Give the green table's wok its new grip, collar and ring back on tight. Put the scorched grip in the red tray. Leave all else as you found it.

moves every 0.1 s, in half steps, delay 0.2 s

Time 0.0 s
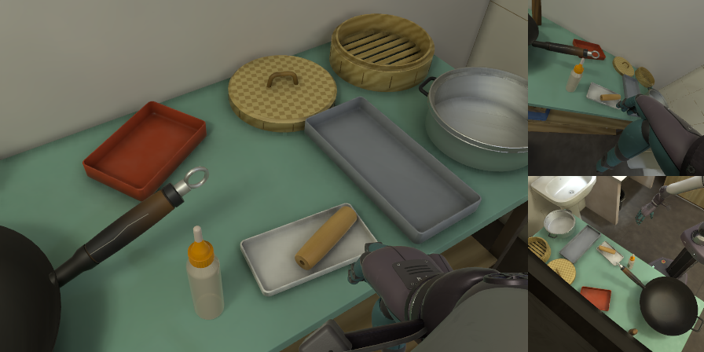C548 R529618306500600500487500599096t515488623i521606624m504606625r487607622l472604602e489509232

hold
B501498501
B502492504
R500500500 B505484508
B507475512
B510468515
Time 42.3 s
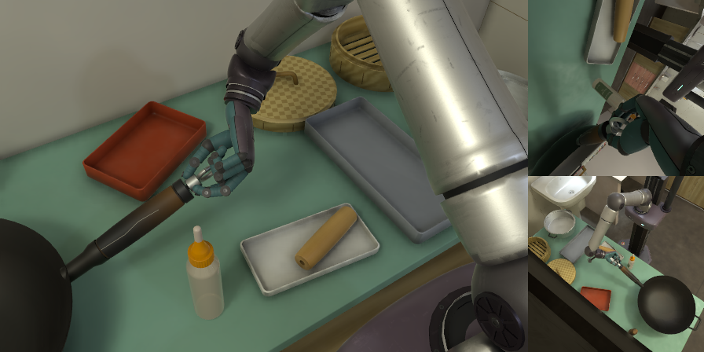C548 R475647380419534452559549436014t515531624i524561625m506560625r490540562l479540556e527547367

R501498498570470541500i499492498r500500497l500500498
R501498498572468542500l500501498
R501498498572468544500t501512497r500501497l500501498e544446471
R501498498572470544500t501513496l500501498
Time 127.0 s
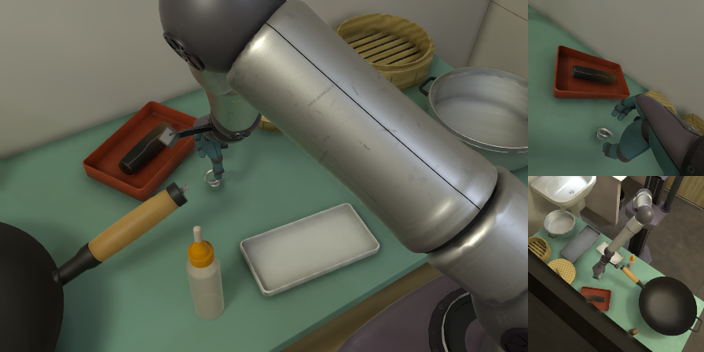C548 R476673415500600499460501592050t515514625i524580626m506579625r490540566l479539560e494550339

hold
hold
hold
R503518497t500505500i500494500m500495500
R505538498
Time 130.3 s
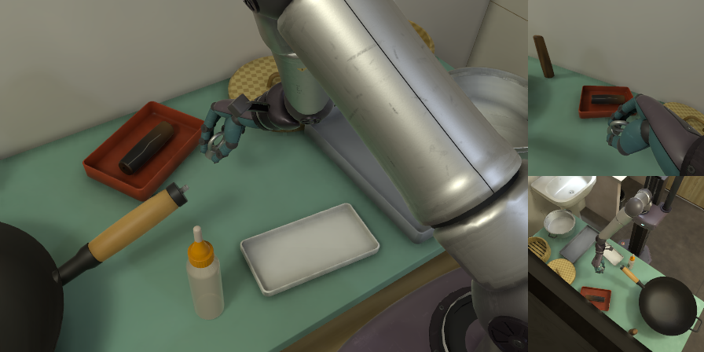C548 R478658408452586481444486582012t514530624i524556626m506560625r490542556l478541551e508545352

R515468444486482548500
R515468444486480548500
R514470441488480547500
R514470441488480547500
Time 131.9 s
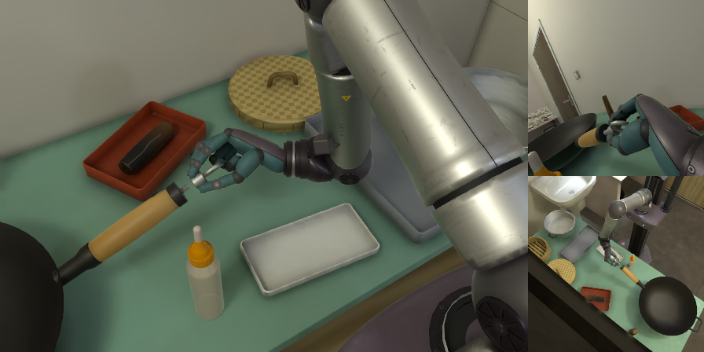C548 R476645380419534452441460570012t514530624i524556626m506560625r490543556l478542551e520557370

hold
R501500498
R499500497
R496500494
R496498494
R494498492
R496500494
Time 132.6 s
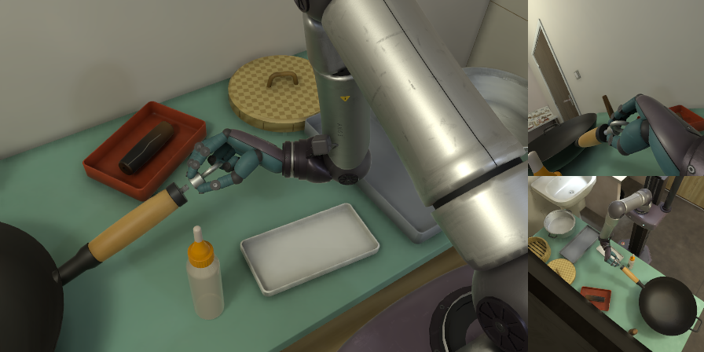C548 R476645380419534451441460570012t514530624i524556626m506560625r490543556l478542551e520557369

R494502494
R494502494
R494502494
R496500494
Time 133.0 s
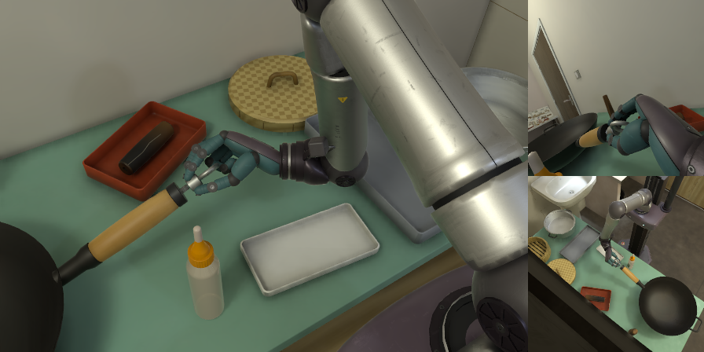C548 R474646379419534452441460570012t514530624i524556626m506560625r490543556l478542551e519558369

R496502494
R496502494
hold
R499500497
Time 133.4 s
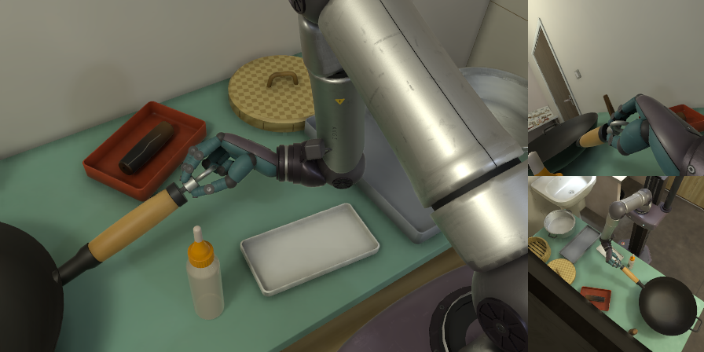C548 R473646379419534452441460570012t515530624i524556626m506560625r490543556l478542551e519558369

hold
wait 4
R501500498496502499500t502517495i499491497
R499500496493504496500
R499500496488506492500
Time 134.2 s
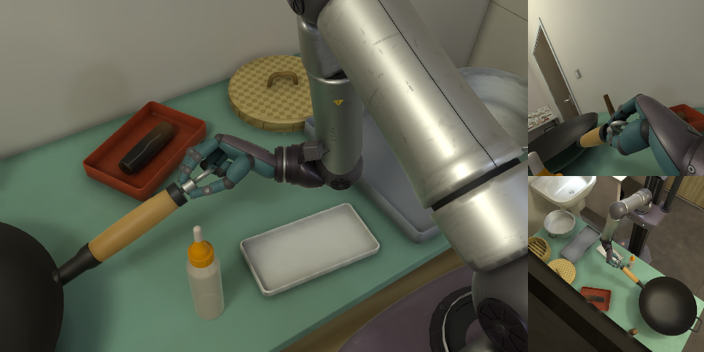C548 R473646378419534451441460570012t515530624i524556626m506560625r490543556l478542551e519558369

R501500496484508490500e492482487
R501500498475510485500
R499500497467514480500
R499500497453520471500
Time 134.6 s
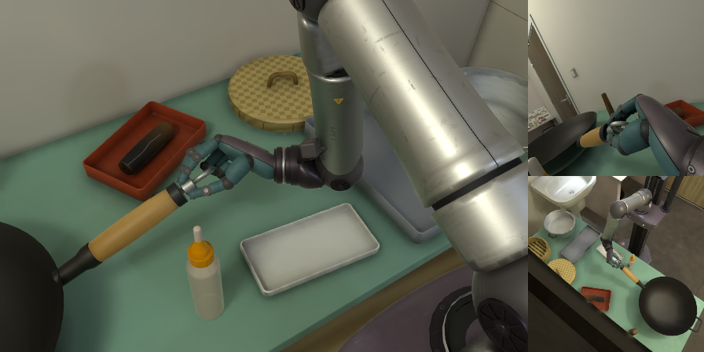C548 R473646378419534452442466574012t514531624i525556626m506560625r490543556l478542551e519556368

R499500497442524465500
R501500498433528460500
R501500498430530457500
R501500498428530456500e502426439
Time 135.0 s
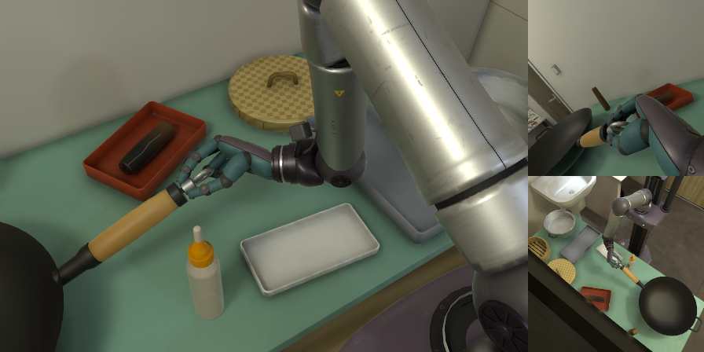C548 R472646378419534452446491584012t514531624i525555626m506560625r490543556l478542551e518550364

R501500498426530456500
R501500498426530456500
R501500498427532454500t505517495i497493497m499491496
R500500500429532454500
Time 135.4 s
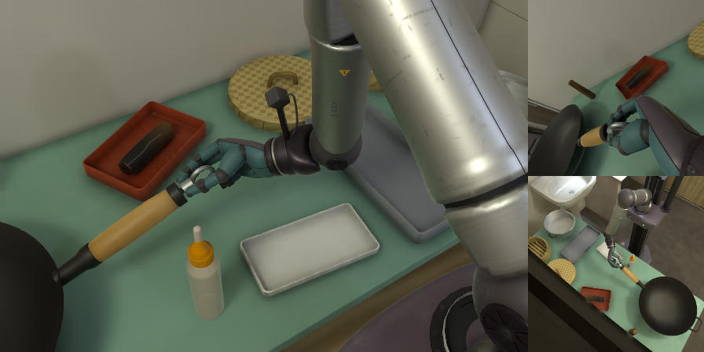C548 R472647378419533451463535586012t513531624i525555626m506560625r490543556l478542551e519538355

R500500500429532454500e497466454
R500500500429530454500
R500500500429530454500t505517495i498492497m501492497
R500500500427530454500e463506472
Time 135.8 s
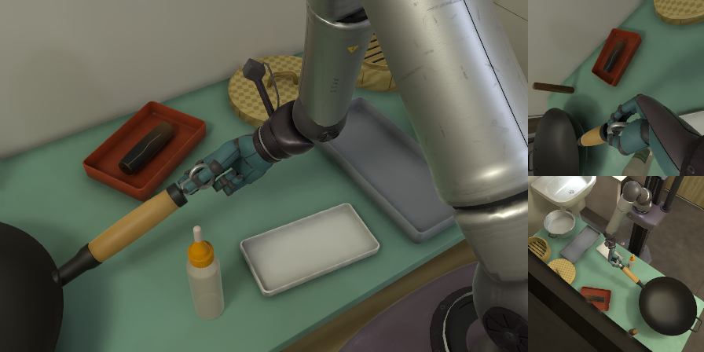C548 R472647378419533451492576565012t514531624i525556626m505559625r490543556l478542551e520530346

R500500500427530454500
R500500500427530454500
R503500499427530454500
R503500499427530454500
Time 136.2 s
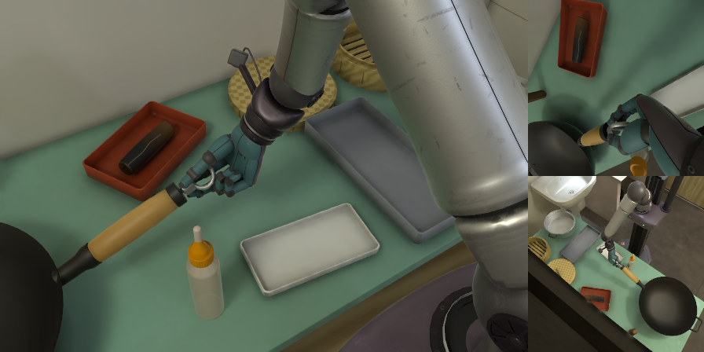C548 R472647378419533452520593530012t514531624i525556626m506560625r490543556l478542551e514531343

R503500497425530453500e459556526
R503500497425530455500
R503500497426530456500
R503500497426530456500
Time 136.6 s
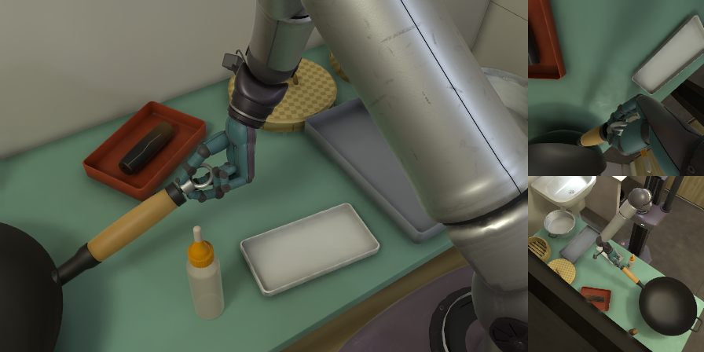C548 R472647378419534452544589488012t514531624i525556626m506560625r490543556l478542551e508539346

R503500497426530456500
R503500497426530458500e490578554
R505500498428528458500
R507500498435526463500t506516495i497491497m499491496e509566554
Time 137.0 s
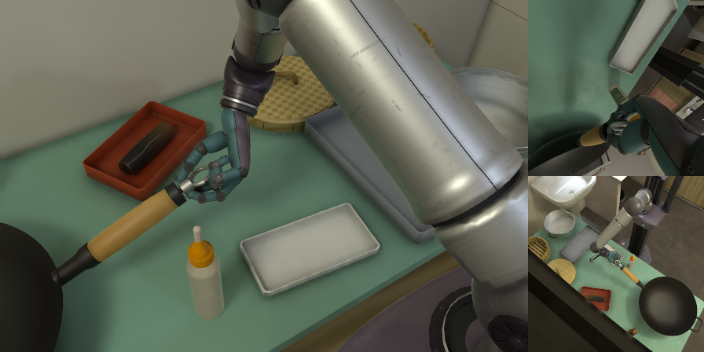C548 R472647378419534452557568453012t514531624i525556626m506560625r490543556l478542551e506546351

R509498499447522469500e524548553
R510498501464514481500e529530544
R509496503e528514531
Re519506519
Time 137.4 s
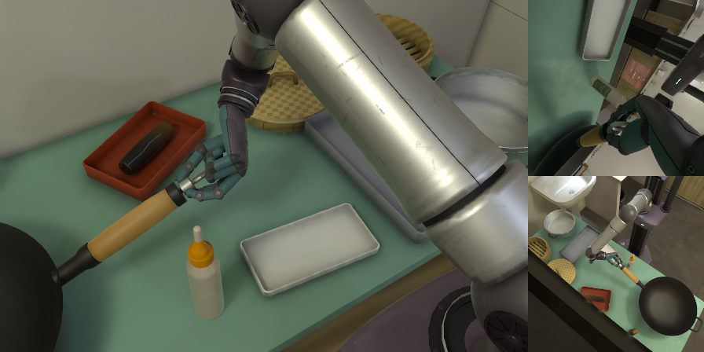C548 R472647378420534452559533426012t515531624i525556626m505559625r490543556l478542551e507556359

hold
Rt502516495m501492497
R506498500500500500500
hold
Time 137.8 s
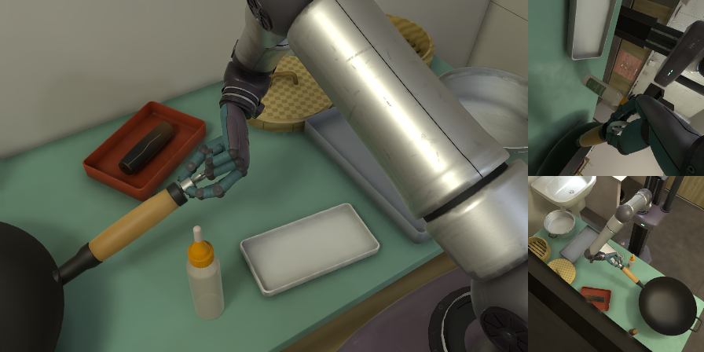C548 R473647378420534451558524422012t517531624i525557626m505559625r490543556l478542551e510557363

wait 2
Rt501508498i499495498m500496498
R506498502503500503500t501500500i500500501m500499500
R506498502505498504500t500498500i500502500m500502500
R504498501510496508500t500496500i500504500m500504500
R502498501519492513500t499491499i501515498m500510499r500499502l500499501
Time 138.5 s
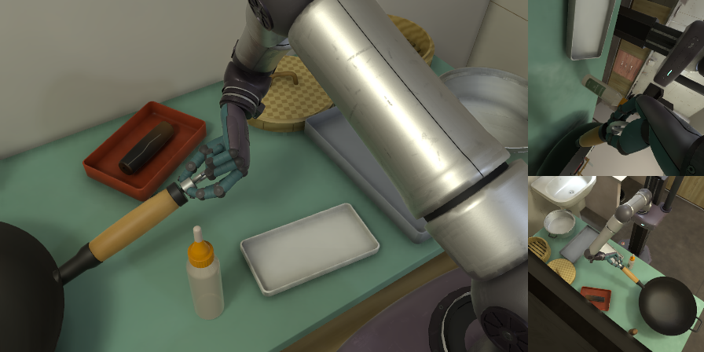C548 R473647378420534451558524422013t517530625i525557626m506560626r490543556l478542551e510557363

R503498499533488520500t499480499i499521499m500522499r500496504l501498505
R503498499556478534500t499485500i499520499m500518500r500499505l500499503
R503498499579468546500m500510500r500499503l501498503
R503498499595460556500t499499500r500501504l501498503
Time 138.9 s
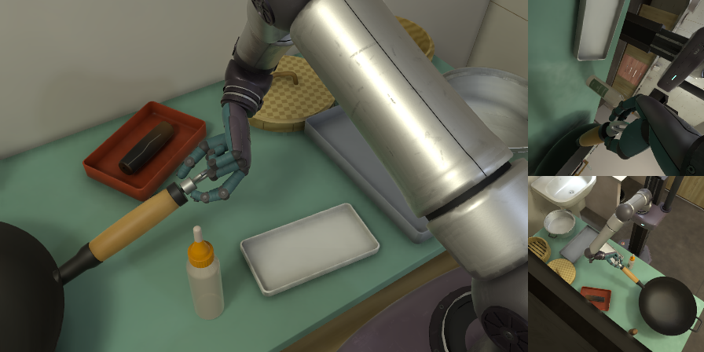C548 R473647379419534452559537428045t516516624i525575626m506577625r490541559l478540554e511552360

R503498499604456561500
R503498499606454562500r500501503l500500502e533410440
R504498499608454562500r500500502l500500502
R504498499603456558500
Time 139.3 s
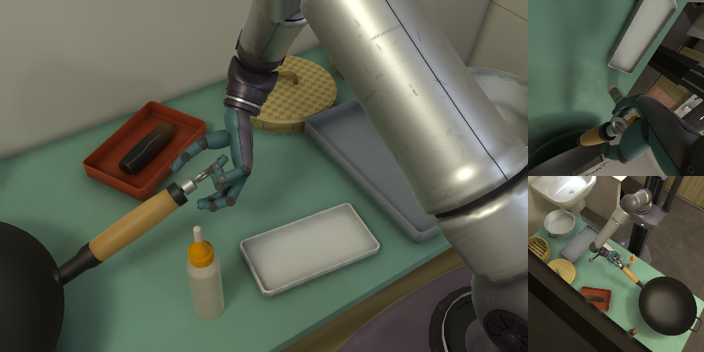C548 R473647379419533452553576462055t515512624i524582625m506582625r490541563l479538557e513541353

R507498498599460555500r500499501l500500501
R507498498591464550500r500499501
R507500498584468546500r500499501
R506500500579470542500
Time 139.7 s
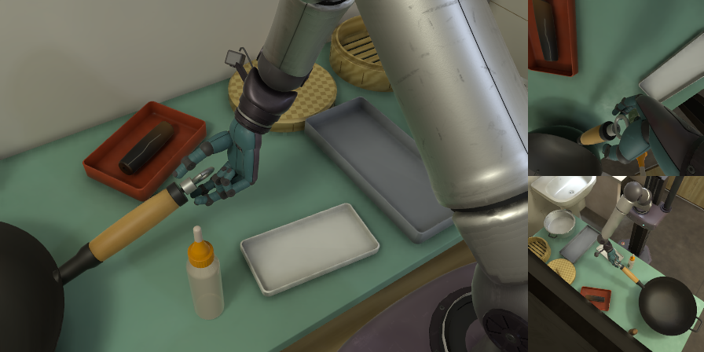C548 R473647379419532451524595521055t515512624i524583625m506582625r490541565l479538559e521530348

R506500500577470541500e572510550
R504500499575470541500
R504498499574470542500
R513494506569472539500
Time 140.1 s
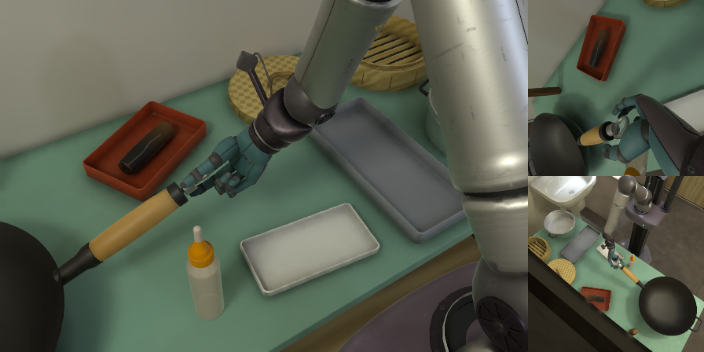C548 R473647378419533451491575565055t515512624i524583625m506582625r490540566l478539559e535529355

R526488515560478535500
R539484522551480530500
R545482524546482526500
R538484519535486521500
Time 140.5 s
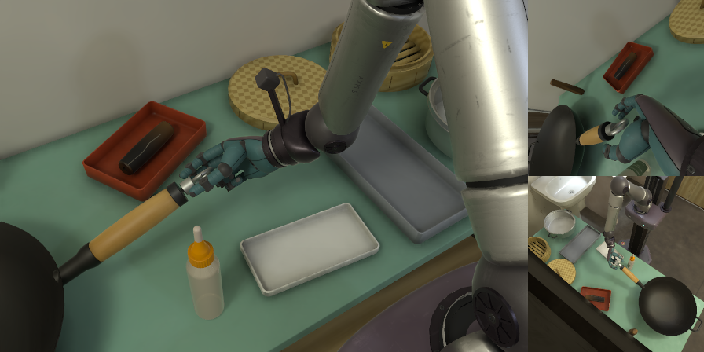C548 R474646379420534451470548582055t515512624i524583625m506582625r490540566l478539559e538533361

hold
hold
hold
R503498499
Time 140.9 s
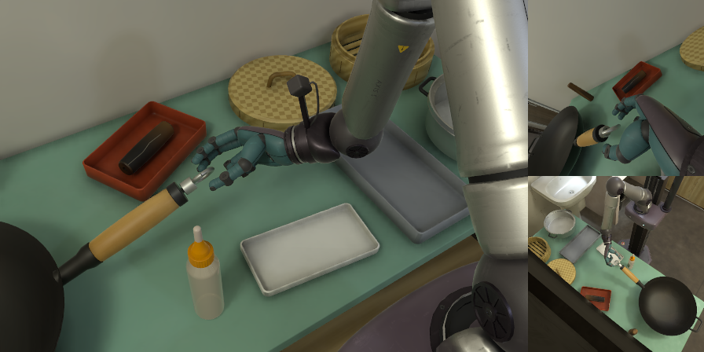C548 R480644383420534452458525587055t515512624i524583625m506582625r490540566l478539559e542537365

hold
hold
Rt500505500i499495500m500495500
R501500498504500501500
R500498500526488515500t500505500i500495500m500495500
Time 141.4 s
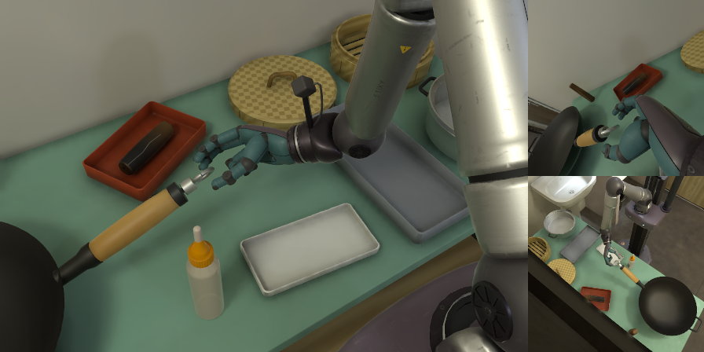C548 R481644383419534452458525587055t515512624i524582625m506582625r490540566l478539559e542537365

R500498500556476534500t500504500i500495500m500495500
R501498503579466548500t500504500i500495500m500495500
R501498503589464556500i500495500m500495500
R502496501578468550500t500504500i500495500m500495500e512584553
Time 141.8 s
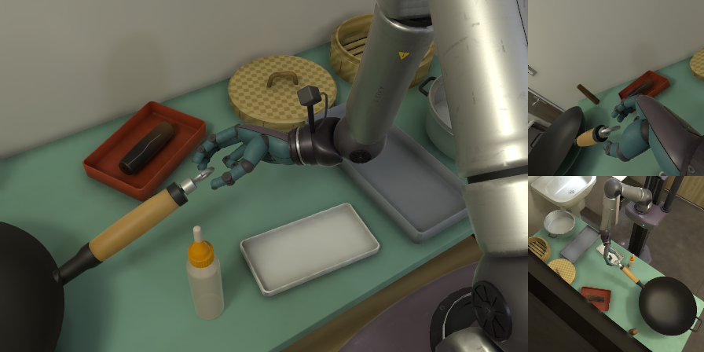C548 R480644383420535451450506586042t515518624i524575625m506575625r490540566l478539559e543540368

R503496499562476540500t500504500i500496500m500495500
R501496498540484526500t500504500i500496500m500495500
R501498498523490514500t500504500i500496500m500495500
Rt500504500i500496500m500495500
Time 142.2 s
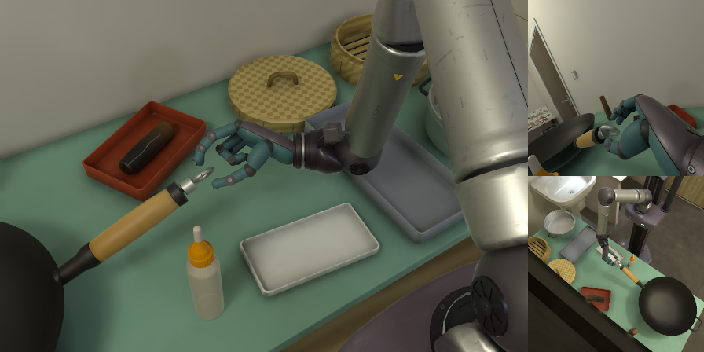C548 R480643383419534452441457568030t515523624i524569625m506568625r490540566l478539559e546555377

R503498499505498504500t500504500i500495500m500495500
Rt500504500i500495500m500495500
Rt500504500i500495500m500495500
R501500498500500500500t500505500i500495500m500495500
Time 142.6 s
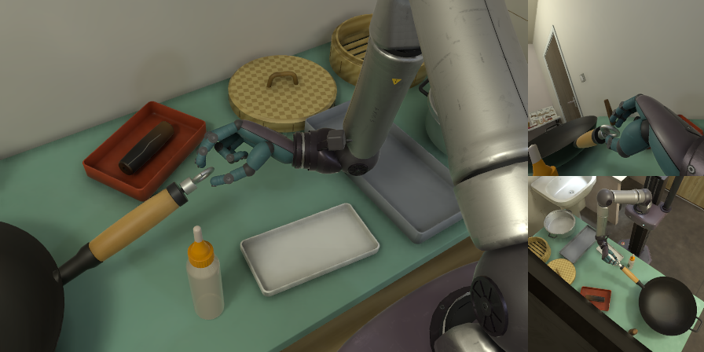C548 R480643383419534452441452565020t515527624i524563625m506561625r490540566l478539559e546556378

Rt500505500i500495500m500495500
Rt500505500i500495500m500495500
Rt500505500i500495500m500495500
Rt500505500i500495500m500495500
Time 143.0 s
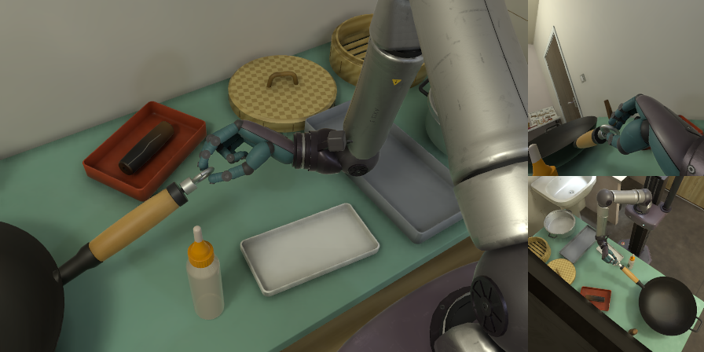C548 R480643383419534452441452565008t515533624i524557625m506555625r490540566l478539559e546556378

Rt500505500i500495500m500499500
Rt500505500i500496500
R503498499498502499500t500506498i499497499m500495498
R503498499488506492500t501512495i498495497m499492496r500500497l501501498
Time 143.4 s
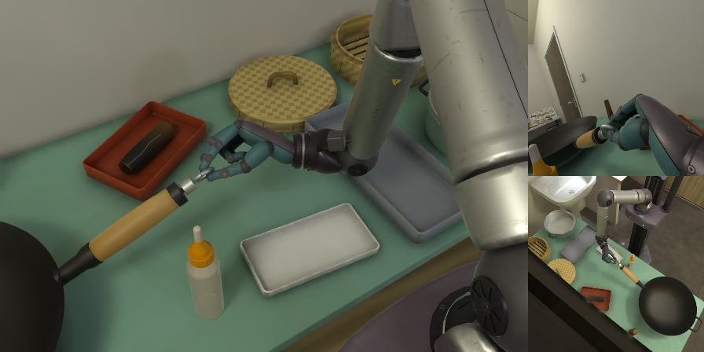C548 R480643383419534452441452565001t515537625i524553626m506553626r490540566l478539559e546556378

R501498498472512482500t501514494i498493496m499491495
R503500499448522467500t502515494m499491495r500500497l501501497
R502500501425532455500t502516494i499493497m499491495r500500497
R504500501409538445500t503517493i498493497m499490495l500500498e478404435
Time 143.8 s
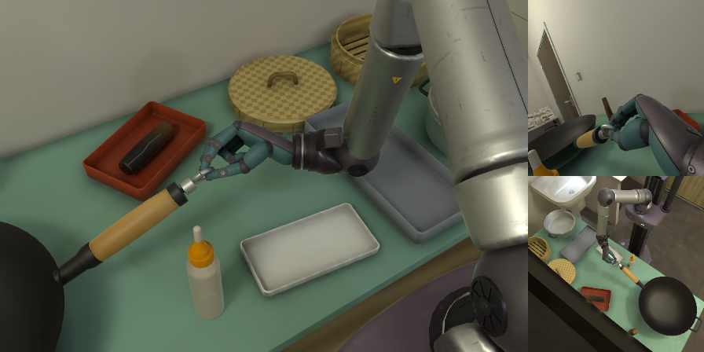C548 R480643383419534452441461570000t515539624i523551625m506552625r490540563l479539557e545555377

R503500499400542440500t503518493i498492497r500500497l500500498
R503500499399544438500t502512495i499495498m500493496r500500497l500500498
R503500499399544438500t502512496i499495498l500501498e488408418
R504498499406542442500r500501498l500501498e499426430
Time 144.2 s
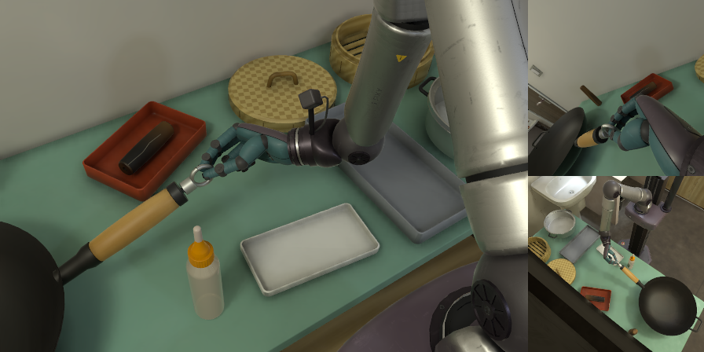C548 R480644383420534451453515587000t515540623i523551625m505551625r491540560l479540555e543542369

R504498499413538445500l500501498
R504498501420536449500
R503498503424534451500t502511496r499501499l500501499
R503498503424534451500t502512496i499494498m499492497l500501499
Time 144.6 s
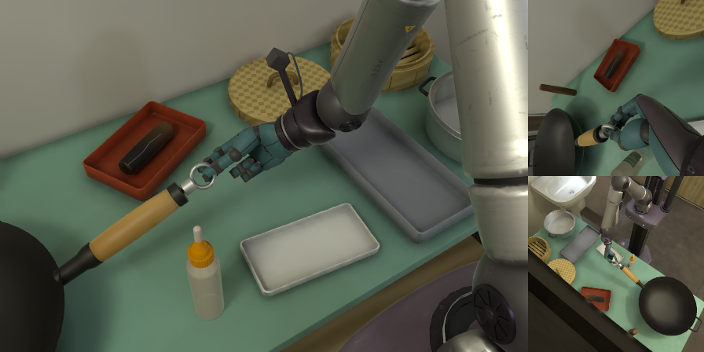C548 R480644383420533450487572568000t515540623i523551625m506551625r491541558l478541552e540528356

R502498501418536449500t502514494i498493497m499491495r499501499
R503498499409540444500t503516494i498492497m499490495r500501499
R503500497403542439500t503516493i498491496m500489494e416540499
R505500498397544437500t503515494r500501499
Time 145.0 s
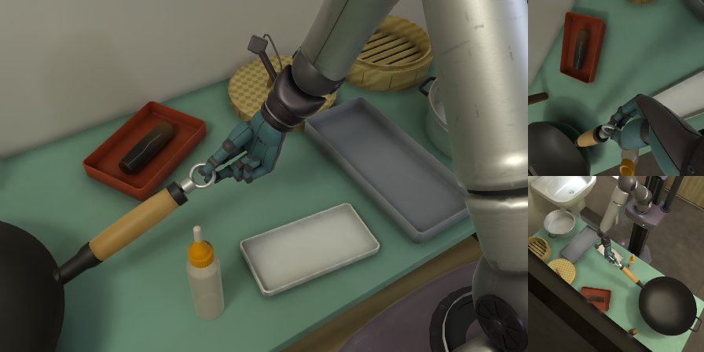C548 R479644383419533451515591538000t514541623i523551625m505552625r490542557l478542551e533526351

R506498496396544435500
R508498496394544434500
R508498496393544436500
R506498496392544438500
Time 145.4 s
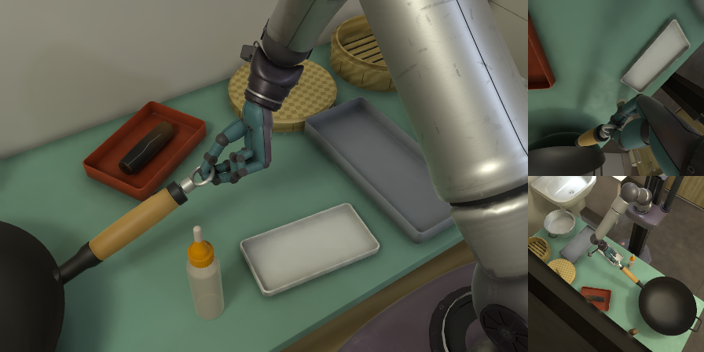C548 R479644383419534452550582473000t515542623i524550624m508550625r490543556l478542551e520536354

R505498498405538444500t503515494m497489494
R505498498424530457500e489586551
R505496498448520472500
Rm501491496
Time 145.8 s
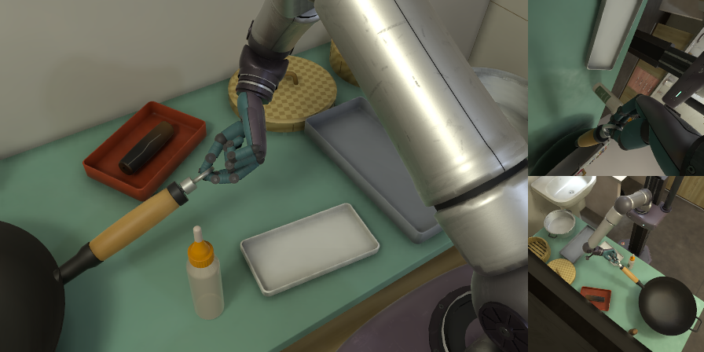C548 R479644382420535452559543432000t514542623i524550624m505550625r490543556l478542551e517548362

hold
hold
hold
hold
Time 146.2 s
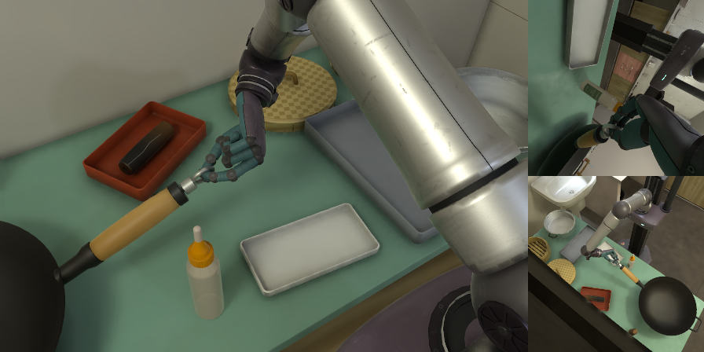C548 R479644382420535451558525422000t515542623i524550624m506549625r490543556l478542551e516554365

Rt502511496i498494498m499493496
Rt501503499i499498499m500498499
R502496501501500503500t500499500i500501500m500501500
R502496501503498503500t500497500i500503500m500503500
R500496500507498504500t500494500i500506500m500506500r500500501
R500496500509496505500t500481501i500519500m500522499r500499502l500499501
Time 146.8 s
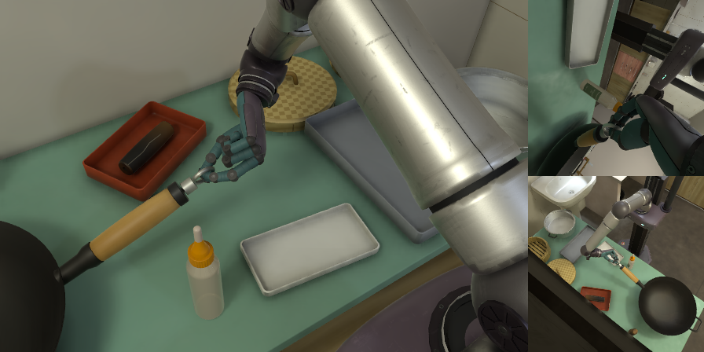C548 R479644382419534452558526422000t515541623i524553625m506552626r490543556l478542551e516555365

R502496501514494509500t500472501i502531498m500537497r500498506l501498505
R502498501521492512500t500478501i500526499m499531497r500499504l500498504
R502500501535486521500i499512500m500512499l501499506
R503500499549480530500i499501501m500498501r500498503
